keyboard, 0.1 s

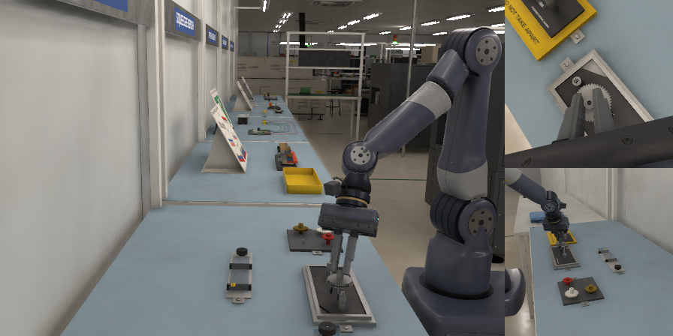R 179 396 938, -21 86 -46, -91 0 41, 13. Camera 481, 0 21 98, 100 -2 0

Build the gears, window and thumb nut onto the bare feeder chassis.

> f3 x13
